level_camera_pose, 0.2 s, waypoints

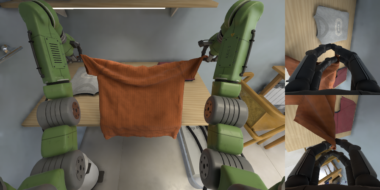R 337 312 573, 9 85 52, -4 -52 85, 0, tips 18 -4 147, 18 11 148, -18 4 146, -18 -5 146. L -341 312 565, -9 85 52, 2 -52 85, 0, tips 18 1 146, 18 -7 148, -18 8 141, -18 23 144. Base. Head 0 46. Camera 633, 0 72 70, 100 0 0
R584578393509585552496448585000t500500500i500500500m500500500r500500500 L415578391491585552502448585000t500500500i500500500m500500500r500500500 B500500500 E500500

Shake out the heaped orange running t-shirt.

R584578393509584553497447585000t501537473i500448457m500455461r500545461 L415578391491584553502447585000t500466474i500549457m500533468r500460478 B583500502
